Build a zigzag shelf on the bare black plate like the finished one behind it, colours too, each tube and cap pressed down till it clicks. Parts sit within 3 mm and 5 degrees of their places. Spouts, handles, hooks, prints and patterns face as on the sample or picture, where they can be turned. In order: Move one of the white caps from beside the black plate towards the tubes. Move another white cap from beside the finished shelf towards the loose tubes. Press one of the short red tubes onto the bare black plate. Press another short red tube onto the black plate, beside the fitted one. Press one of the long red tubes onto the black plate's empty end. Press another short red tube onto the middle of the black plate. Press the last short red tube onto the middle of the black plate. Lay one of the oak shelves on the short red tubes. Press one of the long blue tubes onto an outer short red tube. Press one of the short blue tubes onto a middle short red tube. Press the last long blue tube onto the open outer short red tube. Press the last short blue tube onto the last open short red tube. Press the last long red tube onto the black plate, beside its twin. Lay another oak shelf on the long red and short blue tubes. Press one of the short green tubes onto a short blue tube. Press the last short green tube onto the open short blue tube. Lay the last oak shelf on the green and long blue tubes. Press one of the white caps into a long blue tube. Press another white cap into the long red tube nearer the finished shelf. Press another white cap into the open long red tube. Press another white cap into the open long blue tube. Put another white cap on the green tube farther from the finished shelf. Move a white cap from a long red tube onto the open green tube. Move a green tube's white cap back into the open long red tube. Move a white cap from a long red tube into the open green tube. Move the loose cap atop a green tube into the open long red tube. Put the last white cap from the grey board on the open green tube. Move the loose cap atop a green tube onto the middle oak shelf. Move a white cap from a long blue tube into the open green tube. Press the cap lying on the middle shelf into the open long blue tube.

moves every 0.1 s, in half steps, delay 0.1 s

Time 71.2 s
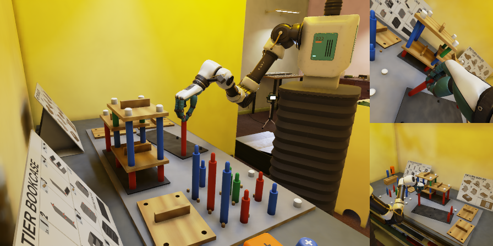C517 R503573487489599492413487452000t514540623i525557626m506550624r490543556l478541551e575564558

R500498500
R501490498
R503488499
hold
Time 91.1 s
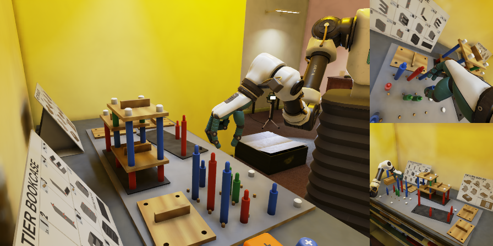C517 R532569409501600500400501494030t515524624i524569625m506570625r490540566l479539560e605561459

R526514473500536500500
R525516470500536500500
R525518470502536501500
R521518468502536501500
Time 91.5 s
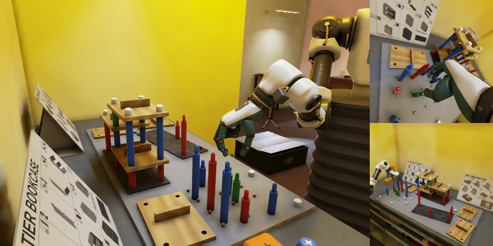C517 R537572403501600500402501521030t515524624i524569625m506570625r490540566l479539560e612559451

R517522468500536500500
R515522467500536500500
R515524467500536500500
R513524466500536500500
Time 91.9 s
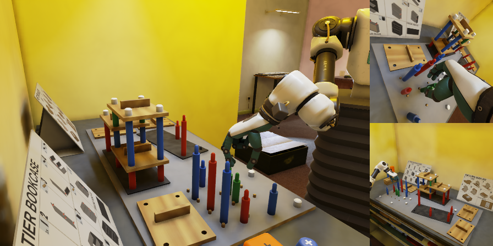C517 R540578396501600501411500546030t515524624i524569625m506570625r490540566l479539560e614553443

R514524464500536500500
R512520468499532502500
R509518473499528502500
R509512482499520502500
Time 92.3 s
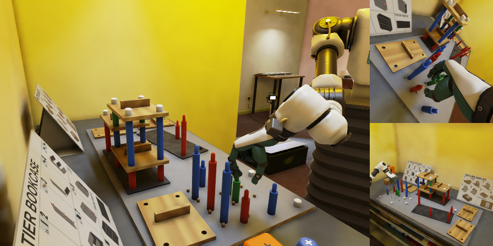C517 R542583389500600501425500567030t515524624i524569625m506570625r490540566l479539560e611545435

R507504490500510500500
R505500496498504499500
hold
hold
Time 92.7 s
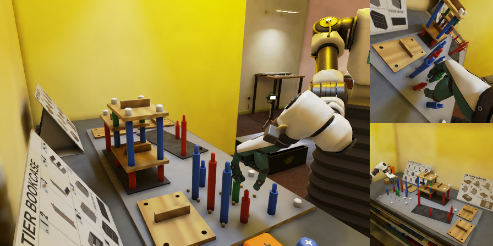C517 R543585387500600500431500572030t515524624i524569625m506570625r490540566l479539560e610541432

hold
R503506499t500501500i500499500m500499500
R503518499t500507499i499496499m500497499r500500499l500500499
R502528501t500502500i500498500m500499500r500501500l501500500
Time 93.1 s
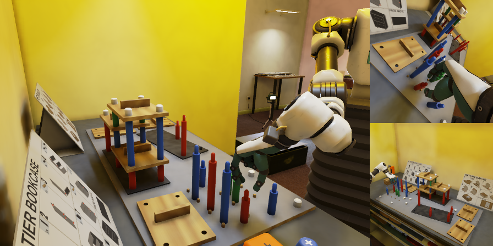C517 R543586387500600500431500572029t515525624i524569625m506569625r490540566l479539559e610541432

R503532504t500506498i499496499m500497499r500500498l500501499
R504528502t500502501i500497501m500496501r500500501l500500501
R502518501i500496501r500500501
R503506499t500501501i500496500m500496500
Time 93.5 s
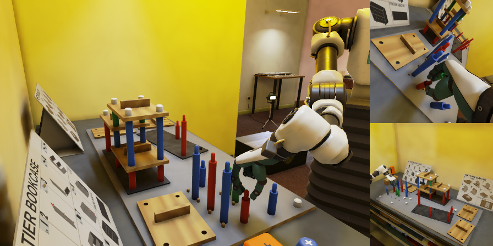C517 R543593387500600500431500572019t515530624i523564625m506565625r490540566l478539559e610541433

Rt500504500i500494500m500495500
Rt500505500i500494500m500495500
Rt500505500i500495500m500495500
Rt500504500i500493500m500495500
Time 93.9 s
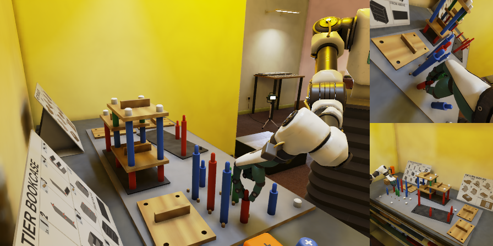C517 R543594387500600500431500572009t515534624i524558626m506560625r490540566l478539560e609541433

Rt500505500i500494500m500495500
Rt500502499i500498499m500499499
Rt500508497i499497498m500497498r500500498l501500499
Rt501515495i498495497m499494497r500500497l501500497
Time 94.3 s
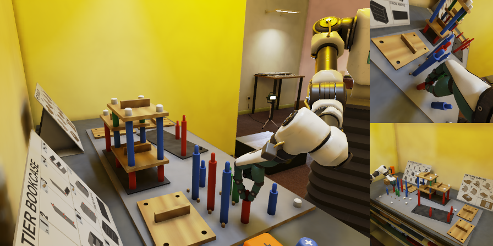C517 R543594387500600500431500572004t515536625i524554626m506557625r490540566l478539560e609541433

Rt501517494i498493497m499492497
Rm499492496r500500497l501500497
Ri498492497m500491496r500500497l501500497
Rr500500497
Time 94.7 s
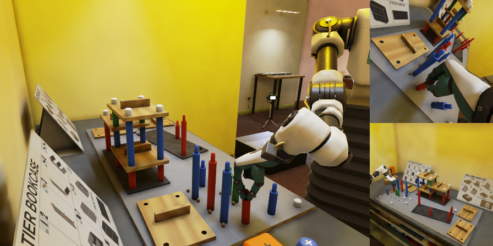C517 R543594387500600500431500572001t516539624i523553625m505557625r490540563l479539556e610541433

R502488501r500500497l500500498
R502476501i499493497r500500497l500500498
R503458504
R503444511499498502500m500490495r499501498l500501498
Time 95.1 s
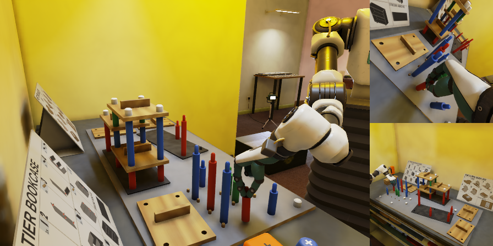C517 R543591387500600500431500572000t516539624i523552625m506557625r491540559l479539553e610541433

R499432527500492500500
R494426542500484500500
R490422558501478503500t499514494i498494498m499490495r500501499l500501499
R488424566501476503500
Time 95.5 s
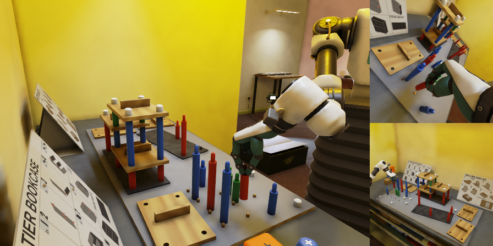C517 R542577393500600499425500566000t516539624i524552625m507557625r490541557l479540552e611546436

R489432564500478504500
R494444555500480504500r500501499l500501499
R497460539502486505500
R499474524501490503500
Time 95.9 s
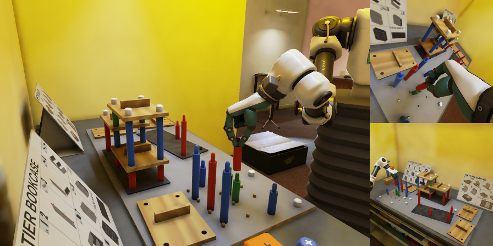C517 R539564406497600499415498553000t516539623i523552625m507557625r490542556l478541551e611553443

R502486510
hold
hold
hold
B500499500
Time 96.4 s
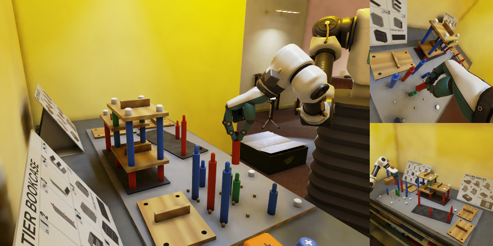C517 R539562408497600499414498551000t516539623i523552625m507557625r490542556l478542551e611554445

B499496500
B497490500
B495485500
B494480500
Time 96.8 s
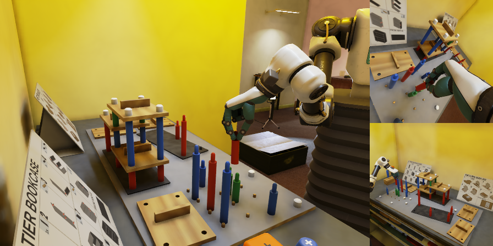C517 R538562409496600499414497551000t516539623i523552625m507557625r490542556l478542551e610554447

B493476500
B491471500
Rt499514495i499495498m499489494r500501500 B490468500
B489464500
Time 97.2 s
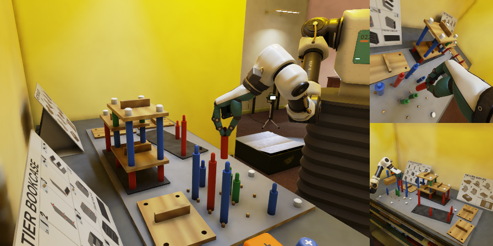C517 R531562418496600499414498551000t516539623i523552625m507557625r490542556l478542551e603554455

B489461500
B488458500
B487456500
B486454500
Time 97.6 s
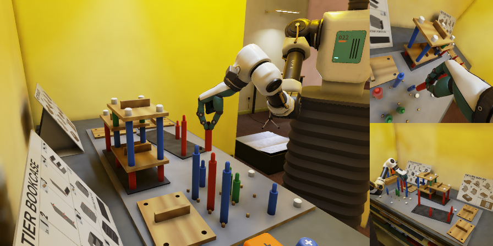C517 R520562432496600499414498551000t516539624i524552625m506556625r490543556l478542550e592554469

B485453501
B486453501
B486453500
B486453500
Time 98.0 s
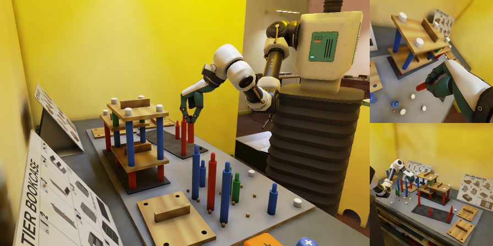C517 R507562449496600499414498551000t516539624i524552625m506556625r490543556l478542550e579554486

B486454500
B486455500
B487458500
B488460500
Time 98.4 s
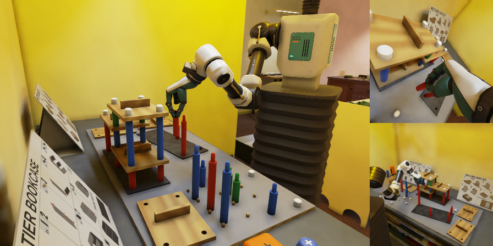C517 R494562466497600499414498551000t516539624i524552625m506556625r490543556l478542550e566554503

B489463500
B490467500
B491471500
B493475500
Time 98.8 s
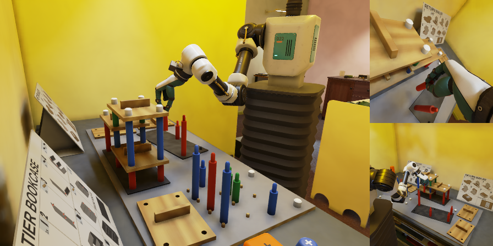C517 R483562480497600499414498551000t516539624i524552625m506556625r490543556l478542550e556554516

B494479500
B495484500
B496489500
B498494500
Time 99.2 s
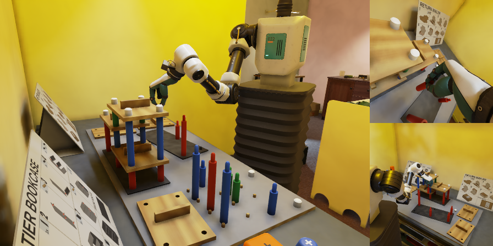C517 R477562487497600499414498551000t516539624i524552625m506556625r490543556l478542550e550554524

hold
Rt498514495i499496499
hold
hold
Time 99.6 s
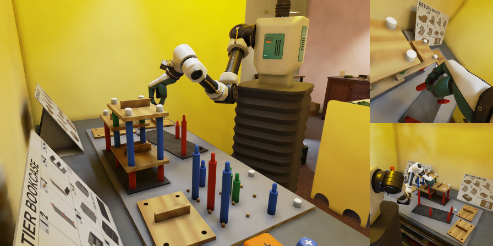C517 R477562488496600499414498551000t516539624i524552625m506556625r490543556l478542550e549554525

hold
hold
hold
hold
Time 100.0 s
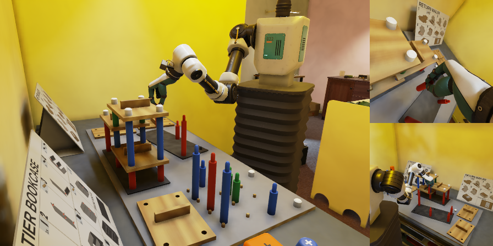C517 R476562489497600499414498551000t516539624i524552625m506556625r490543556l478542550e549554526

hold
R503502506500498500500
R502510514501496498500
R500524530502492496500
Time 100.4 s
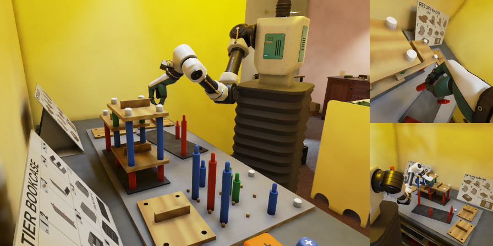C517 R476562489497600499414498550000t516539624i524552625m506556625r490543556l478542550e549555526

R501534541502490496500
R503546556502486496500
R504554565501484498500
R505558573500482500500
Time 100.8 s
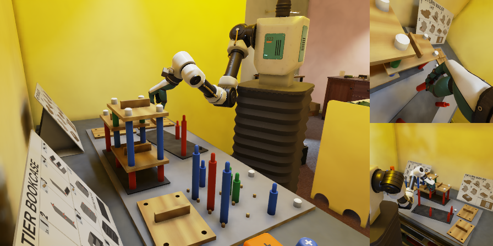C517 R476570497499600500410500544000t516539624i524552625m506556625r490543556l478542550e549561535

R504556570502482501500
R504548561504484502500
R505538550504488502500
R505524534504492502500
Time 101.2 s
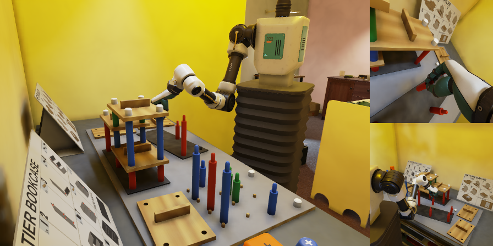C517 R476583512499600501405499532000t516539624i524552625m506556625r490543556l478542550e552570554

R503514520
R503504508502498501500
hold
hold
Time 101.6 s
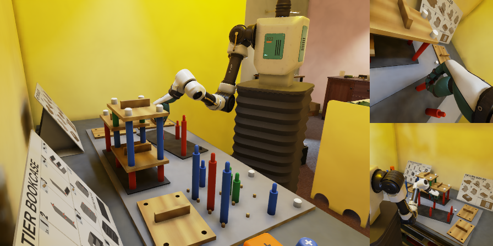C517 R477587517498600503404498528000t516539624i524552625m506556625r490543556l478542550e553572561

hold
hold
R503502499499500506500
R503506499499500511500
R504510500498500508500
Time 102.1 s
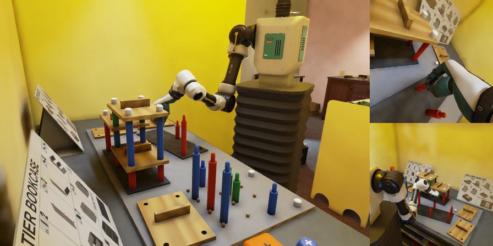C517 R476587517495600502404495528000t516539624i524552625m506556625r490543556l478542550e554572561

R503512499
R503514499
R503514499
hold
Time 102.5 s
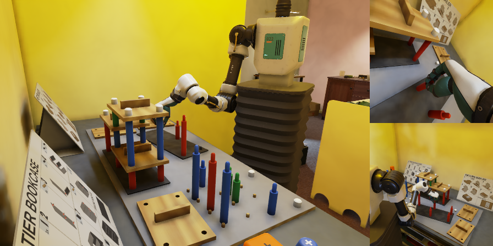C517 R477591517493600502404493528000t516539624i524552625m506556625r490543556l478542550e556573562

hold
hold
R501508498
R501520498
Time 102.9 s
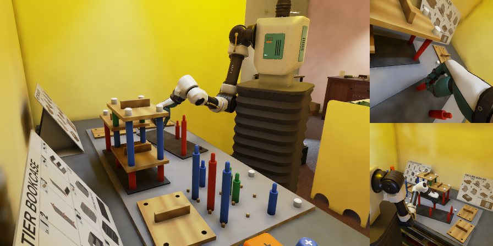C517 R477592517493600502404493528000t516539624i524552625m506556625r490543556l478542550e557573563

R502526501
R504532502
R503532499t501516494i498494497m500492497
hold
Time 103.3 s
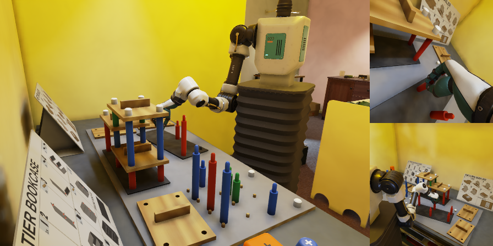C517 R476593517491600501404491528000t515539624i524551625m506556624r490543556l478542550e557573563

R503522499
R503510499
R503498499
R503490499
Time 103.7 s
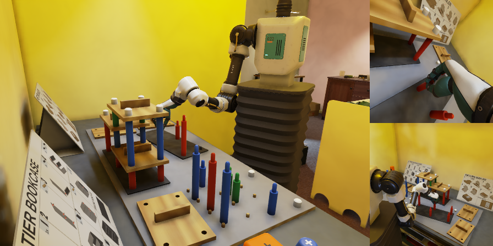C517 R477593517492600501404492528000t516539624i524551625m507557625r490543556l478542550e557573563

R503490499
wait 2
R501494498t500508498i499497499m499495498
R501498498t500499500i500499500m500499500
Rt500498500i500502500m500502500
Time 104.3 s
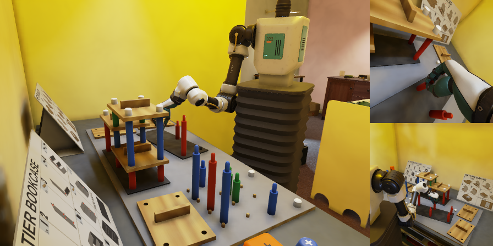C517 R477592517493600502404493528000t516539624i524551625m506557625r490543556l478542550e557573563

R502496501t500496500i500505500m501504500
R503486499t500490500i501513501m500511500r500499502l500499501
R503474499t500487500i500517500m500514499r500500504l501498505
R500460500t499491500i499514500m500508500r500499504l500499504
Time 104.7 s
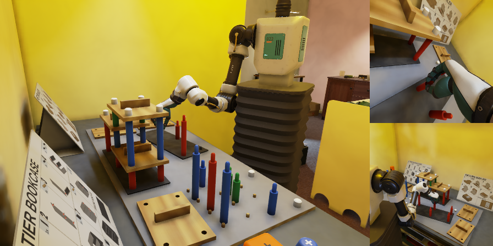C517 R476591517493600502404493528011t516533624i524557625m507562625r490543556l478541551e557573563

R496452503500498500500i499506500m500502500r500497504l501498504
R479456509499492497500r500498504l500499504
R458470519500488496500r500499505l501500504
R434490531501480494500
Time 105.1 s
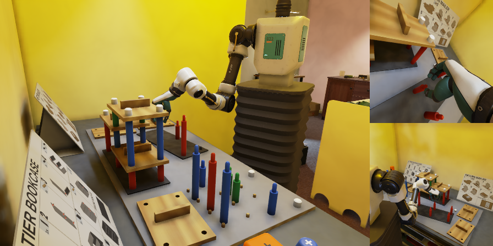C517 R475583518494600501404494526030t515524624i523570625m507570625r490540562l479539556e552572562

R416506540501474494500l500500502
R410516547501472494500
R409520549500472496500
R411522548499472497500
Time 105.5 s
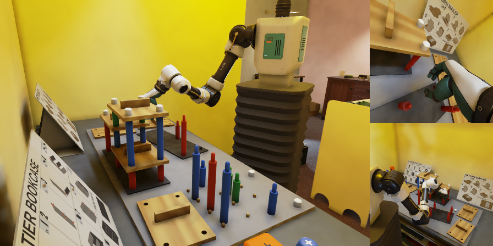C517 R458584526498600502400498509030t515524624i523569625m507570625r490540566l478539560e534566578

R410524550499472497500
R410524555499472497500
R411522557500472500500
R414522561500472500500
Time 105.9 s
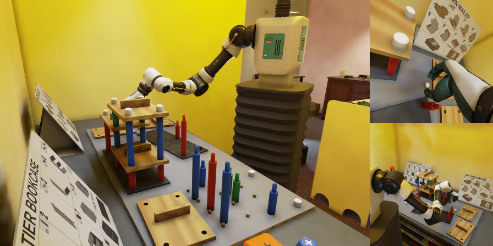C517 R438589536502600502401502488030t515524624i523569625m507570625r490540566l478539560e520554594

R416522565498472499500
R424520564497472501500
R432520561498474504500
R444518554498478504500
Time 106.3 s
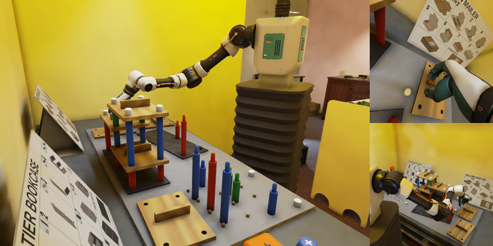C517 R420595550503600501405503468030t515524624i523569625m507570625r490540566l478539560e512545598

R461514545498484504500
R477508531498490504500
R488504519500494504500
R498500508501498503500
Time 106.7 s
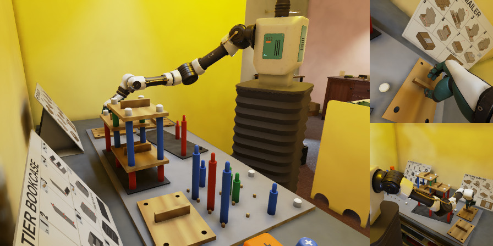C517 R410598559501600500410501456030t515524624i523569625m507570625r490540566l478539560e508540595

hold
hold
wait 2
R504494497
hold
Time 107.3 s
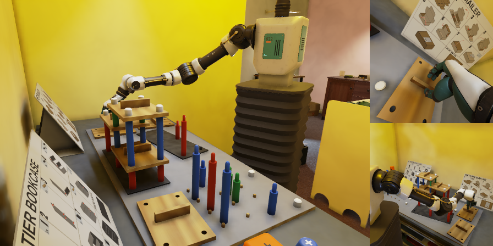C517 R409599560500600500411500455030t515524624i523569625m507570625r490540566l478539560e508540594

hold
hold
R504506500
R504516502
R504526502
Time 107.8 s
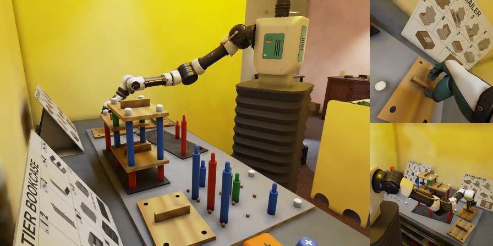C517 R409600560500600500411500455030t515524624i523569625m507570625r490540566l478539560e508540594

R504528500t500504500i500495500m500495500
R504524500
R504516500500500500500t500504500i500495500m500495500
R504508500t500504500i500495500m500495500
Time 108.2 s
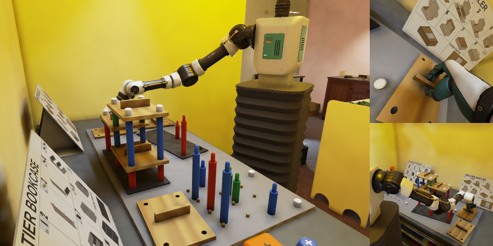C517 R409606561500600500411500455022t515527624i524565625m507565625r490540566l478539560e508542590

Ri500495500m500495500
Rt500503500i500494500m500495500
Rt500503500i500494500m500495500
Rt500504500i500494500m500495500
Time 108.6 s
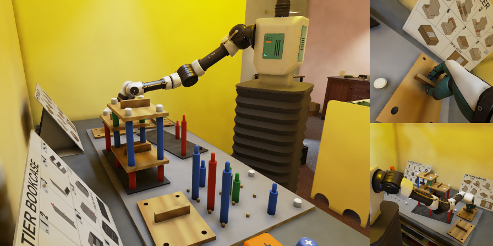C517 R409607560500600500411500455013t515531624i524559626m507559625r490540566l478539560e508542589

Rt500504500i500497500m500495500
Rt500501500m500499499
Rt501510497i499494497m499496497r500500499l501500499
Rt502519493i498489495m499491495r500500497l501500497
Rt503525490i497486494m499489494
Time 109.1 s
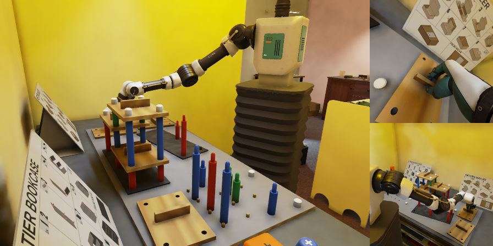C517 R409607560500600500411500455007t515534624i524556626m506556625r490540565l479539559e508542589

Ri497487495r500500497l501500497
Ri497486495m499489495r500500497l501500497
Rr500500497
Rr500500497l500500498
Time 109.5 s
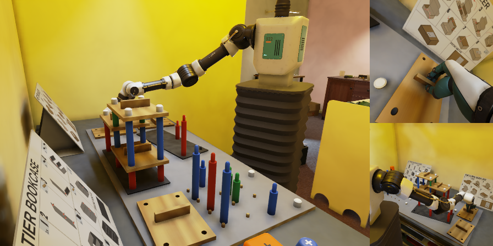C517 R409607561500600500411500455006t515534624i525555626m507556625r491540561l480539555e508542589

R504494500r500500497l500500498
hold
hold
R504484500r499501499l500501499
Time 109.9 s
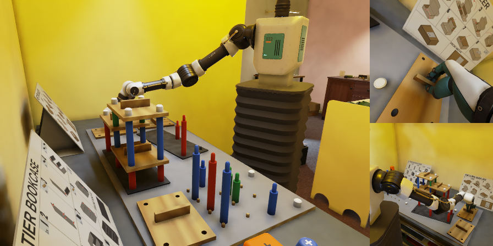C517 R409607561500600500411500455006t515534624i525555626m507556625r491540558l479539553e508542589

R504474500
R504460500
R504450500500502500500t503525490r500501499l500501499
R503432499500512500500
